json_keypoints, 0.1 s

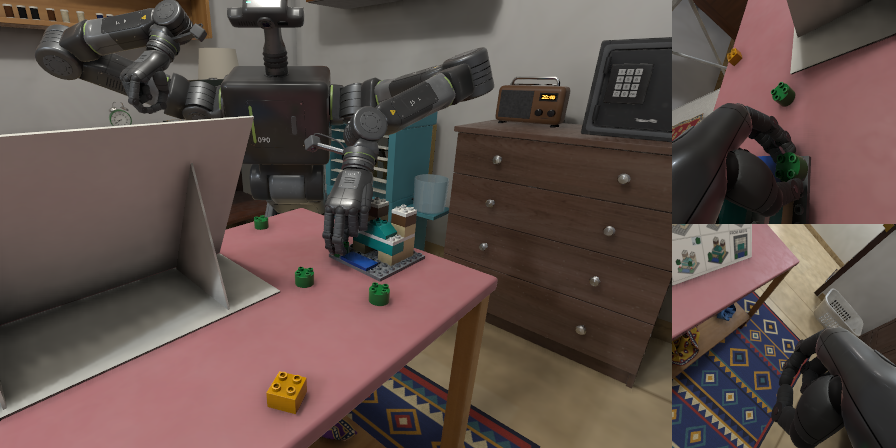R 358 -240 233, -1 0 -100, 87 -50 -1, 0, tips 18 41 104, 20 53 106, 7 45 62, -10 44 56, -22 42 50. L 576 188 26, 0 1 -100, -96 28 0, 24, tips 15 -26 124, 24 -66 125, 6 -65 125, -10 -43 56, -22 -42 51. Base. Camera 1223 198 317, -93 -3 -36, -3 100 0
{"right": {"points": [358.2, -240.4, 353.2, 348.9, -235.2, 233.3, 366.2, -245.2, 233.2], "thumb": [17.7, 40.9, 104.1], "index": [20.3, 53.1, 106.4], "middle": [6.8, 44.7, 61.7], "ring": [-10.0, 43.7, 55.5], "little": [-22.3, 42.5, 50.2]}, "left": {"points": [575.7, 186.1, 146.2, 555.0, 193.8, 26.2, 597.2, 181.4, 26.2], "thumb": [15.4, -26.4, 124.2], "index": [24.3, -65.7, 124.6], "middle": [5.7, -65.0, 124.6], "ring": [-10.2, -43.4, 55.6], "little": [-22.1, -42.3, 50.6]}, "base": [0.0, 0.0, 0.000]}

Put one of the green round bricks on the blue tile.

{"right": {"points": [357.6, -240.2, 353.2, 348.5, -235.0, 233.3, 365.8, -245.0, 233.2], "thumb": [17.3, 39.0, 104.7], "index": [19.4, 53.9, 106.8], "middle": [6.8, 44.7, 65.7], "ring": [-10.0, 41.7, 58.5], "little": [-21.3, 40.5, 53.2]}, "left": {"points": [576.2, 186.8, 145.8, 554.7, 194.7, 25.8, 598.5, 181.8, 25.8], "thumb": [15.4, -24.4, 124.2], "index": [24.3, -66.7, 124.6], "middle": [5.7, -66.0, 124.6], "ring": [-10.3, -43.6, 55.4], "little": [-21.7, -42.3, 50.5]}}
